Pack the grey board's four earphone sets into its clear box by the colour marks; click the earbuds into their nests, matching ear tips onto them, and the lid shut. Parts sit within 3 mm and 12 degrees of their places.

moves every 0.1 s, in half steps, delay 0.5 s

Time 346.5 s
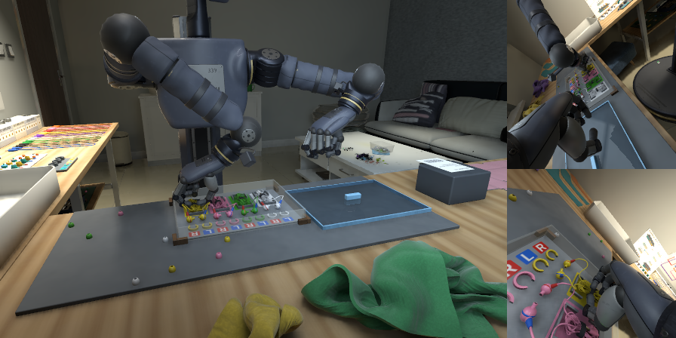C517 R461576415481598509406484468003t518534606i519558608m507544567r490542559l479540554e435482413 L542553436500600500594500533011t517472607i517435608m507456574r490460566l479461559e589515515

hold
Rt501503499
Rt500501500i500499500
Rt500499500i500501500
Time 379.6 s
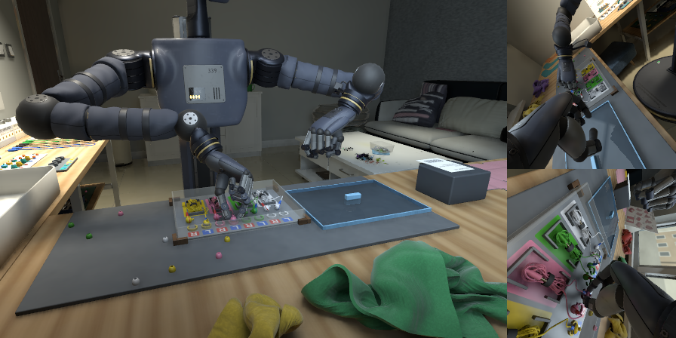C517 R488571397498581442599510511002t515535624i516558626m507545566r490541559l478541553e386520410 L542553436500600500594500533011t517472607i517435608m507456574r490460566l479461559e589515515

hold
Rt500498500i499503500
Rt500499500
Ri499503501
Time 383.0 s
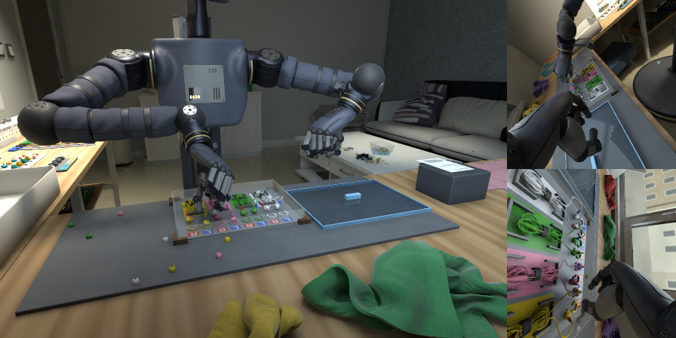C517 R474567392475579444592500460011t515529624i515565626m506544574r490540566l478539560e385524411 L542553436500600500594500533011t517472607i517435608m507456574r490460566l479461559e589515515

hold
Rt500504500i501494500
hold
Rt500504500i501494500
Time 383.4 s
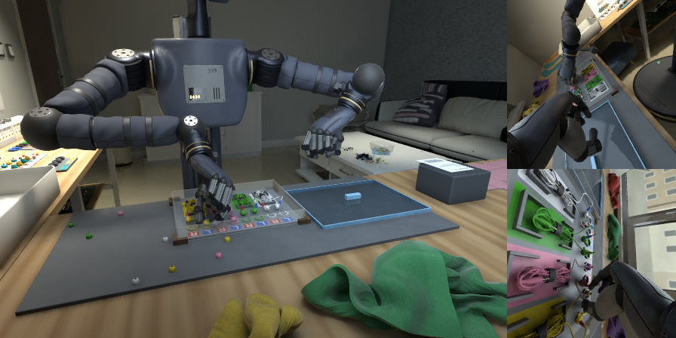C517 R474572392475579444592500460011t515529624i515565626m506544574r490540566l478539560e385527412 L542553436500600500594500533011t517472607i517435608m507456574r490460566l479461559e589515515

Rt500504500i500499499
Rt500504500
Rt500504500
Rt500505500
Rt501505500i500501500
Rt501502499i500499500
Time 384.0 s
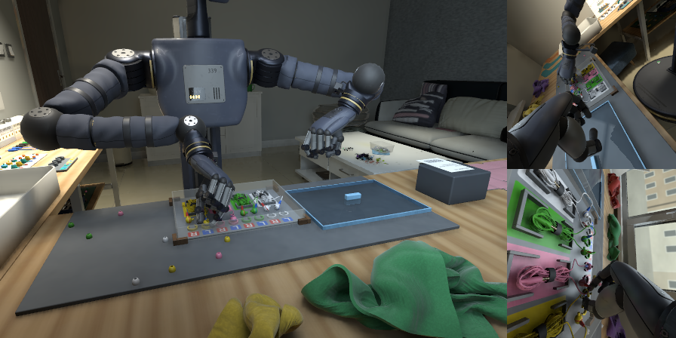C517 R474572392475579444592500460005t515532624i516561626m506544574r490540566l478539560e385527413 L542553436500600500594500533011t517472607i517435608m507456574r490460566l479461559e589515515

R500500500t502506498i501494499m500500498r500500499l500501498
Ri501493498m500500497r500500497l501500497
Rt501507498m500500497l501500497
Rt501505499i501496499m500500497r500500497l501501497
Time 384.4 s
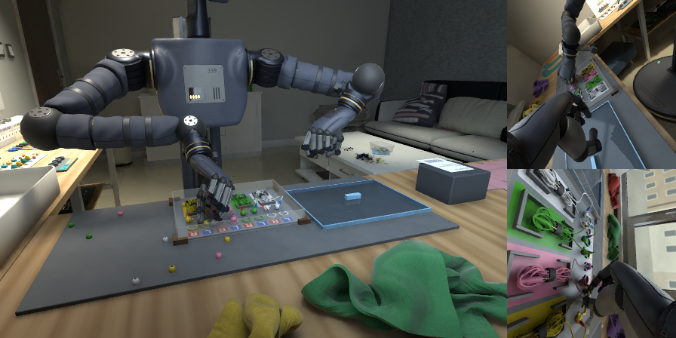C517 R474572392475579444592500460003t514535625i516561625m506544574r490540566l478539560e385527413 L542553436500600500594500533011t517472607i517435608m507456574r490460566l479461559e589515515

Rm500500497r500500497l500501498
Ri500497499m500500497r500501498
Rt501504499l500500499
R500498500
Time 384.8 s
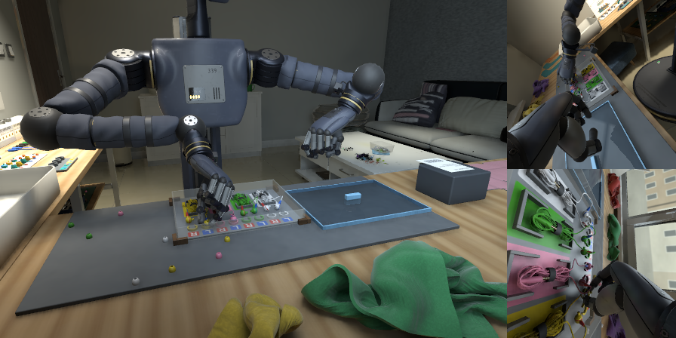C517 R474572392475579444592500460001t515536624i516560625m506544572r490540565l478539558e385527413 L542553436500600500594500533011t517472607i517435608m507456574r490460566l479461559e589515515

R499490499510496495500
R496482496525490485500
R493480493534488477500e442470507
R493488493537488474500
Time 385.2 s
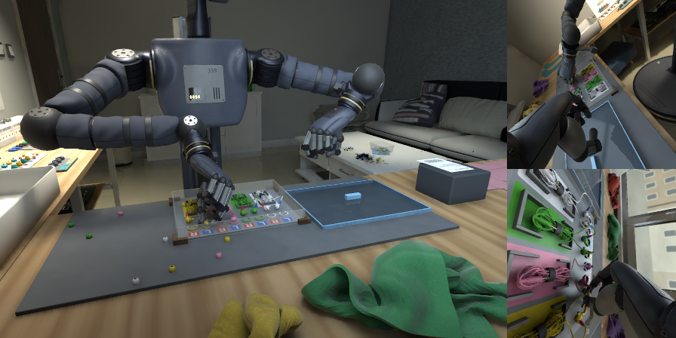C517 R474572392475579444592500460001t515536625i516560625m507544569r490540561l479540555e385527413 L542553436500600500594500533011t517472607i517435608m507456574r490460566l479461559e589515515

R494494495529490480500
R497498497
R500498500503498497500
R500500500
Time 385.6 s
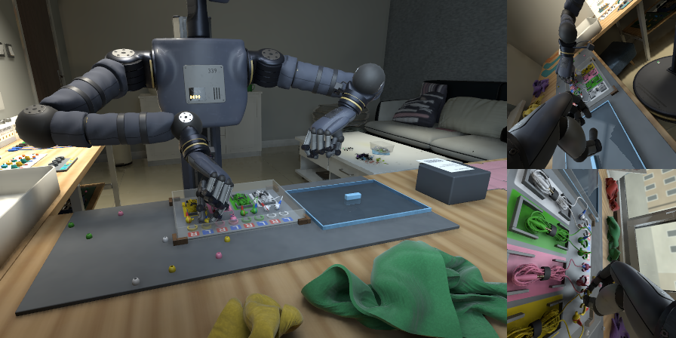C517 R474570392481584450593499463001t515536625i516560625m507544568r490541561l479540555e381525413 L542553436500600500594500533011t517472607i517435608m507456574r490460566l479461559e589515515

hold
hold
hold
hold
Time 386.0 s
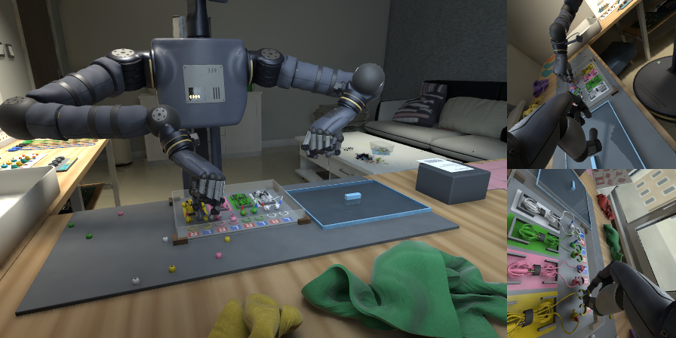C517 R473569392495594466595494469001t515536625i516560625m507544568r490541561l479540555e372521414 L541553436500600500594500533011t517472607i517435608m507456574r490460566l479461559e589515515

R500500500500512497500
R500502500498526496500
R500506500498538496500
R501506499497542497500
R501508499497534497500
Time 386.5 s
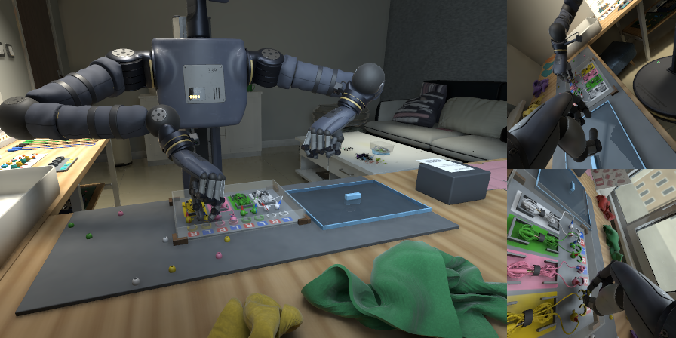C517 R473569392496594466595493469001t515536625i516560625m507544568r490541561l479540555e372521415 L542553436500600500594500533011t517472607i517435608m507456574r490460566l479461559e589515515

R500510500497520497500
hold
R499502501499502501500
hold
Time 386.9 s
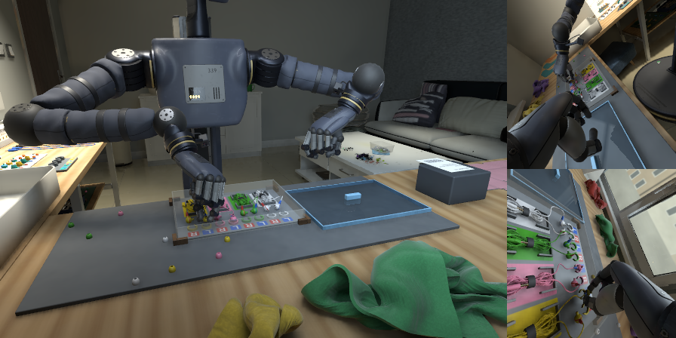C517 R473570392491594467586491450001t515536625i516560625m507544568r490541561l479540555e375525415 L542553436500600500594500533011t517472607i517435608m507456574r490460566l479461559e589515515

hold
Rt500503499
R500500500t500501500i500499500
Rt500499500i500501500
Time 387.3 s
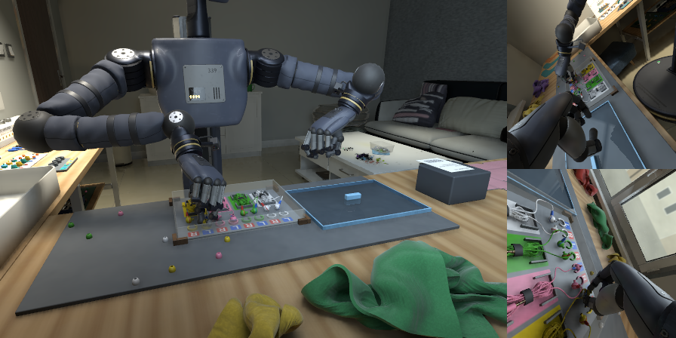C517 R473571391488594467579489439001t515536625i516560625m507544568r490541561l479540555e378529415 L542553436500600500594500533011t517472607i517435608m507456574r490460566l479461559e589515515

Rt500498500i500502500
Rt500497500i500503500
hold
Rt500496500i499501500m500500501r500500501l500500501
Ri500499500m500499503r500500502l500500502
Ri500499500m500499504r500499503
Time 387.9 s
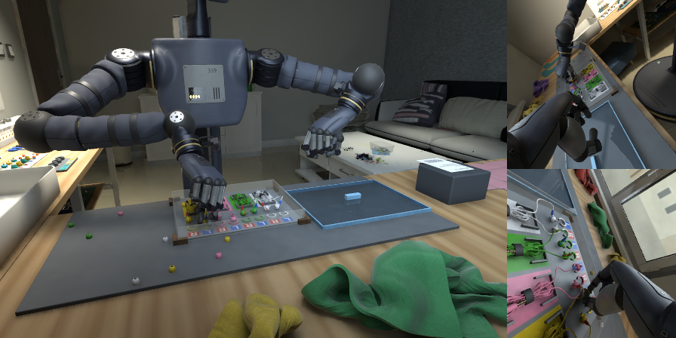C517 R473571392488594467579489439002t515535625i516561625m507544568r490541561l479540555e379529415 L542553436500600500594500533011t517472607i517435608m507456574r490460566l479461559e589515515

R500500500r500499503l500500502
Rt501500500m500500502r500500502l500500502
Rm500500502r500500502
hold
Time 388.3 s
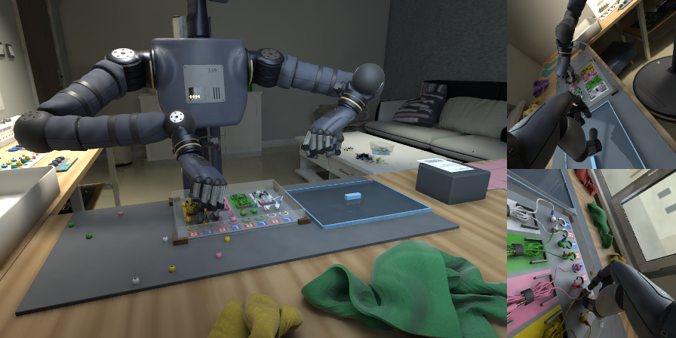C517 R473571392488594467579489439007t515532625i515563625m507544568r490541561l478540555e379529415 L542553436500600500594500533011t517472607i517435608m507456574r490460566l479461559e589515515

R500496500t500499500i500502500m499501502l501500501
R500482500
R501464501501500499500e501478490
R507452504507504495500l500499501
R519450509515508487500
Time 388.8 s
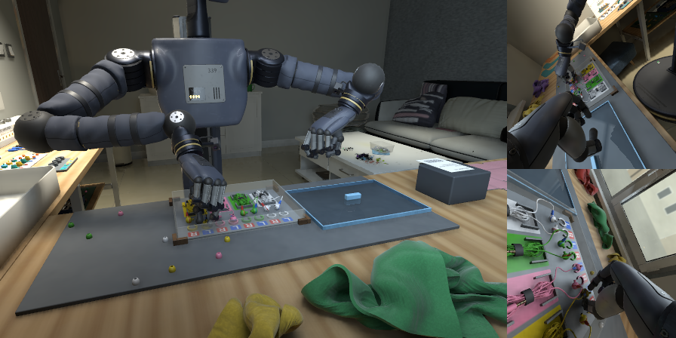C517 R473571392488594467579489439008t515530625i516562625m507543573r490540565l478540558e379529415 L542553436500600500594500533011t517472607i517435608m507456574r490460566l479461559e589515515

R542466520533518473500
R562486530548528460500
R569498534556532454500
R566502534555532455500
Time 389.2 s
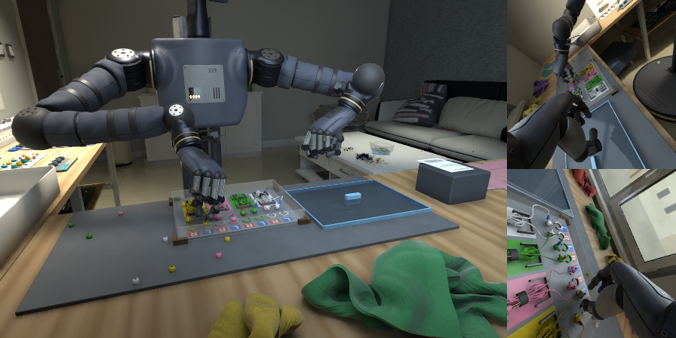C517 R474566392488594468578489439010t515529625i516564625m506544574r490540566l479540559e379527414 L542553436500600500594500533011t517472607i517435608m507456574r490460566l479461559e589515515

R551502528541526464500e520536513
R533502520527518476500
R517500511515508487500
hold
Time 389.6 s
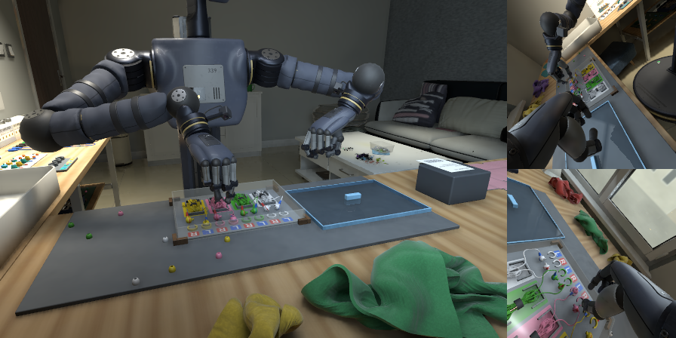C517 R484561398508600495565491425010t515529625i516564625m506544574r490540566l479539560e384528413 L542553436500600500594500533011t517472607i517435608m507456574r490460566l479461559e589515515

hold
hold
hold
hold
